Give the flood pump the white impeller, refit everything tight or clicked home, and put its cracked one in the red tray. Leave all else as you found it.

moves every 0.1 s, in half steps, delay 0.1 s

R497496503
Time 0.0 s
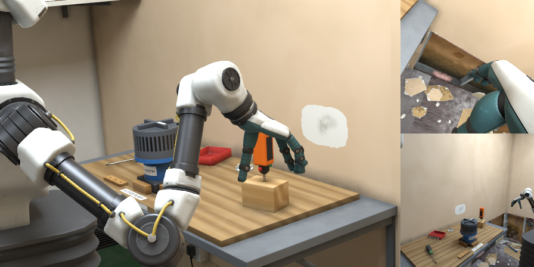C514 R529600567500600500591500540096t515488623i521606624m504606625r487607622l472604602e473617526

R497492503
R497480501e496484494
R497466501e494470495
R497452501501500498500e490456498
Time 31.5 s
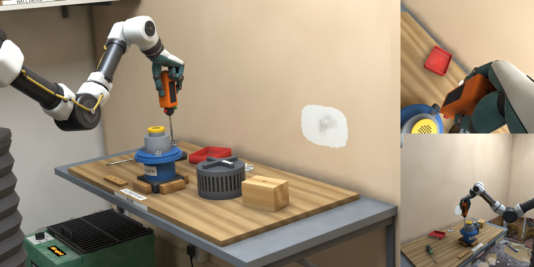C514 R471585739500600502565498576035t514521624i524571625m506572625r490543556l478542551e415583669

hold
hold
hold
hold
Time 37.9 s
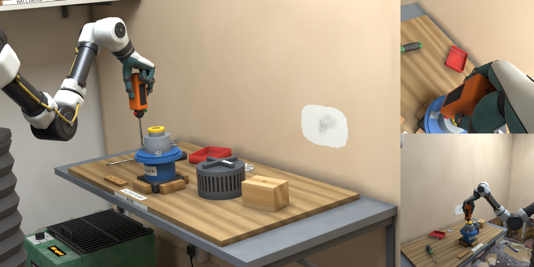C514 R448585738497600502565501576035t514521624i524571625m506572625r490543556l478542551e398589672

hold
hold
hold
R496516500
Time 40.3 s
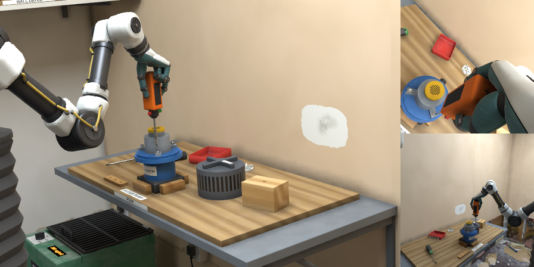C514 R462582718496600501565501576035t512521624i524571625m506572625r490543556l478542551e418592655

hold
hold
hold
R496500500
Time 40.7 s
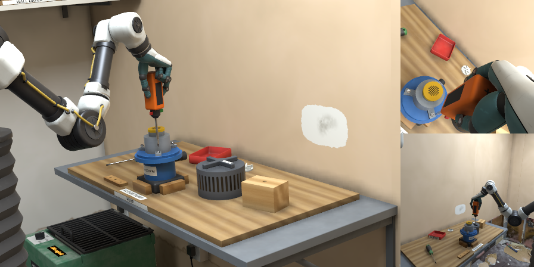C514 R462581718496600502565501576035t512521624i524571625m506572625r490543556l478542551e419592654

R492506503
R491516505
R493522501
R496526498
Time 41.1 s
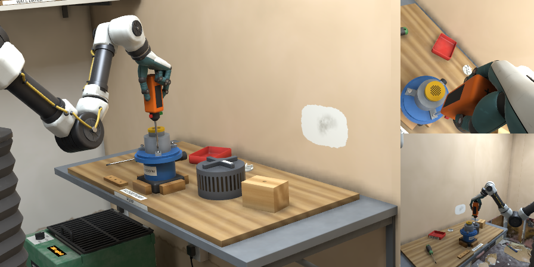C514 R461584719496600502565501576035t512521624i524571625m506572625r490543556l478542551e417593654

R496528498
R496528498t506541484
R498522499
R500518500
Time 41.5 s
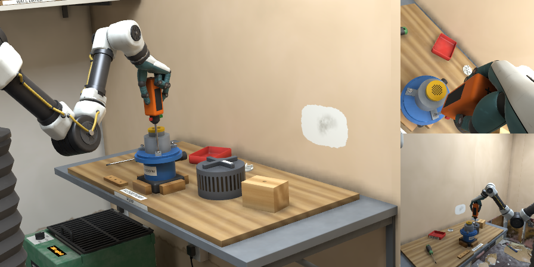C514 R461586718498600503565499576035t512521624i524571625m506572625r490543556l478542551e416594652

R501514503
hold
R497514501
hold
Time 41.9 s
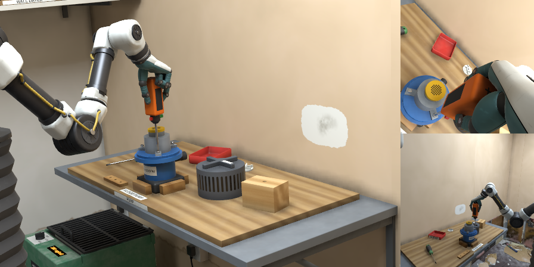C514 R462586718497600502565500576035t513521624i524571625m506572625r490543556l478542551e417594653

hold
hold
hold
hold
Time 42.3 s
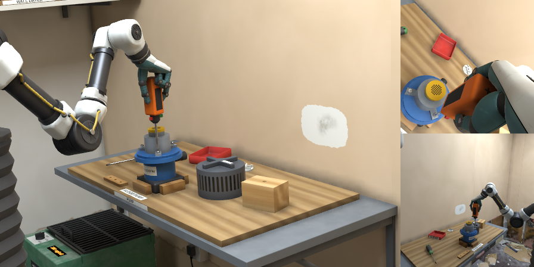C514 R461586718497600503565500576035t513521624i524571625m506572625r490543556l478542551e417594653

hold
hold
hold
R497516501
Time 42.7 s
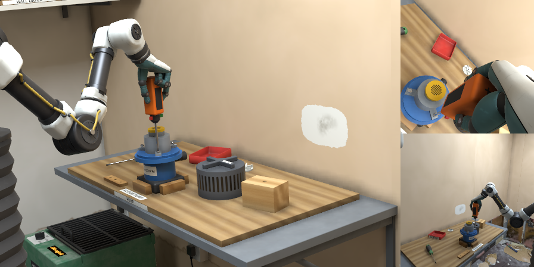C514 R461585718497600503565500576035t513521624i524571625m506572625r490543556l478542551e417594653

hold
R497516501
R497514501
hold
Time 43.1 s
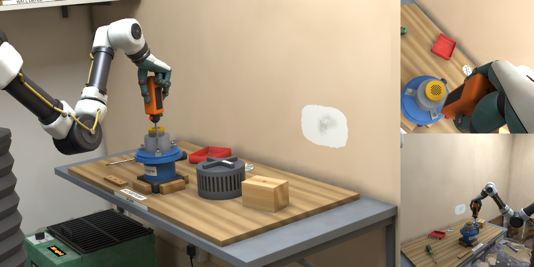C514 R461585718497600503565500576035t513521624i524571625m506572625r490543556l478542551e417594653

hold
hold
hold
R497514501
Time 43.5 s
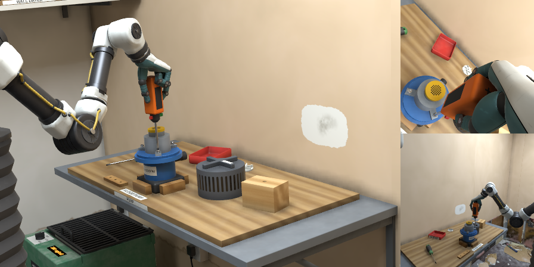C514 R461585718497600503565500576035t513521624i524571625m506572625r490543556l478542551e417594653

hold
hold
hold
R496514500
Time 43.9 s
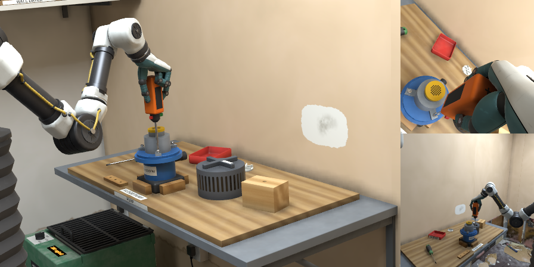C514 R461585718497600502565500576035t513521624i524571625m506572625r490543556l478542551e417594653

hold
hold
R497514501
hold
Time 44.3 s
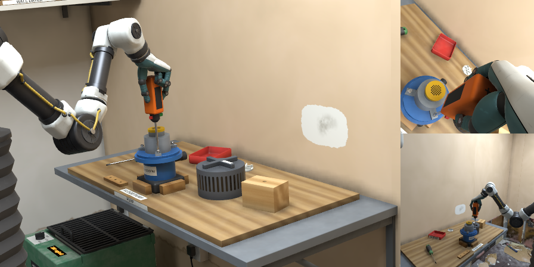C514 R461585718497600502565500576035t513521624i524571625m506572625r490543556l478542551e417594653

hold
hold
hold
hold
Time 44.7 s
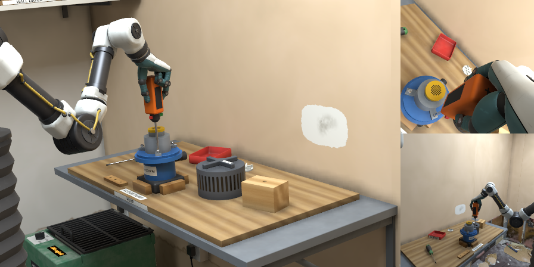C514 R461585718497600502565500576035t513521624i524571625m506572625r490543556l478542551e417594653

R497496501
R498480499
R509470495
R522464486
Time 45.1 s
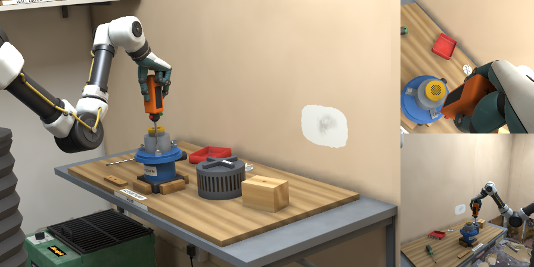C514 R462583718496600501565501576035t513521624i524571625m506572625r490543556l478542551e417593654

R546480466
R572498449500502500500
R588512441
R593514441502504501500
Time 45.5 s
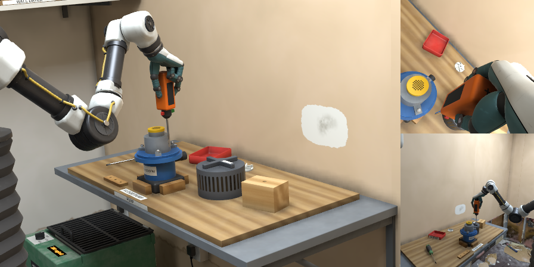C514 R475582710496600501565502576035t513521624i524571625m506572625r490543556l478542551e432588640

R592514443
R589512444
R589512444500502500500
R589512444
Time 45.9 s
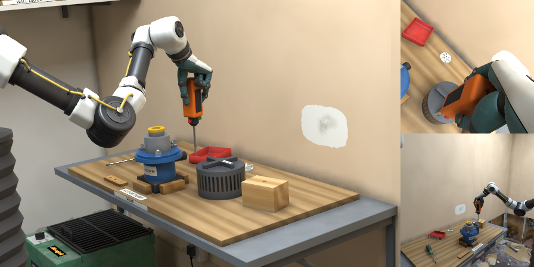C514 R494586699496600502567502575035t513521624i524571625m506572625r490543556l478542551e444578620

R590514442500504500500
R590512442
R590512442
R592512443503502499500
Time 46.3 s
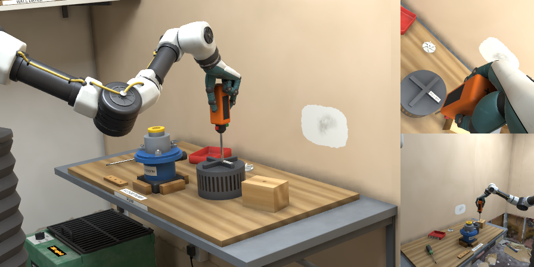C514 R513590687495600502568502574035t513521624i524571625m506572625r490543556l478542551e449570612

R592514443
R589512444501504498500
R572510454
R551506464
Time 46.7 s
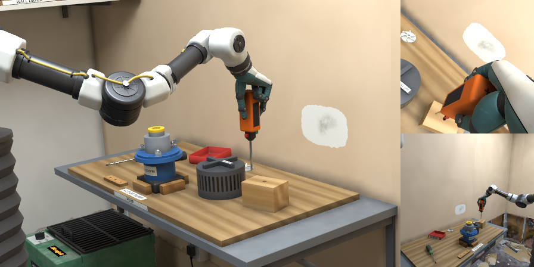C514 R530593677495600503569501572035t513521624i524571625m506572625r490543556l478542551e451566613

R526502481
hold
R496494498
hold
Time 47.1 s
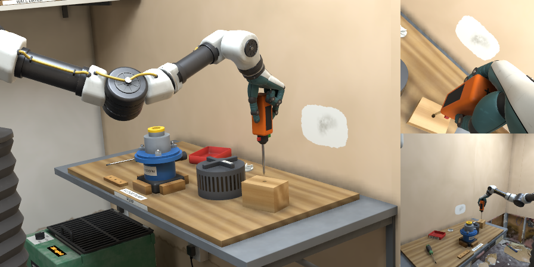C514 R535594674495600503569501572035t513521624i524571625m506572625r490543556l478542551e452564618

hold
R495500498
R495506498
R495514498
R496516498
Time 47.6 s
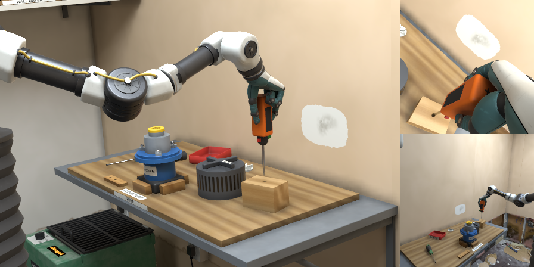C514 R535596674495600503569501572035t513521624i524571625m506572625r490543556l478542551e452564617

R496520498
R496524498
R494538499
R494552499
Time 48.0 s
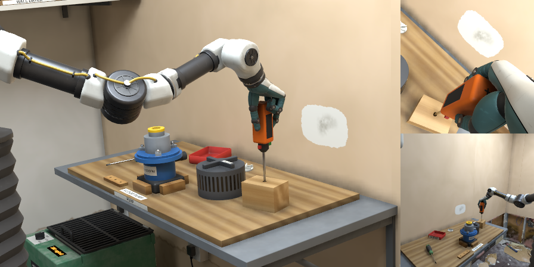C514 R536601674496600503569501572035t513521624i524571625m506572625r490543556l478542551e451566618

R495556498
R496550498
R496534498
R496516500
